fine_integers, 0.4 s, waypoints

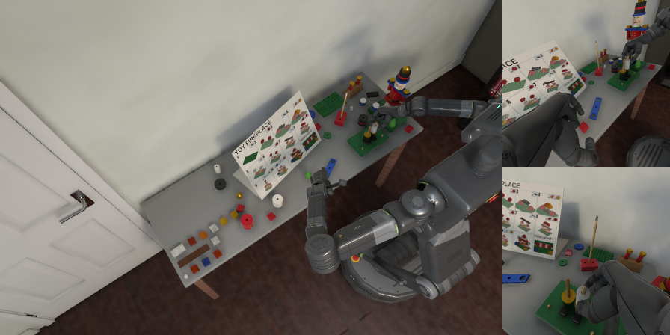R 465 -135 124, -4 50 -86, 99 11 3, 12, tips 15 27 124, 15 65 126, 7 45 63, -10 43 56, -22 42 51. L 332 262 189, -16 -39 -91, -92 39 0, 29, tips 16 -17 107, 16 -77 108, 7 -44 74, -10 -40 66, -22 -39 60. Base. Camera -108 810 1684, 42 -19 -89, -55 -83 -8
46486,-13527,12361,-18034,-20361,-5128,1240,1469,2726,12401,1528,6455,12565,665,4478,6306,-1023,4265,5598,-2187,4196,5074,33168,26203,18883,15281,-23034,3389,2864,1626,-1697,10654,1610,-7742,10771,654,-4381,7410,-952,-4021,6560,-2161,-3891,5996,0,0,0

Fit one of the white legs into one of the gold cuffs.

46481,-13556,12326,-18054,-20357,-5114,1683,1571,2457,12394,1527,6722,12572,660,4428,6371,-1033,4123,5594,-2133,4154,5099,33168,26204,18876,15283,-23039,3390,2878,1617,-1661,10631,1620,-7677,10686,655,-4381,7420,-955,-4012,6558,-2142,-3894,6001,4,5,1
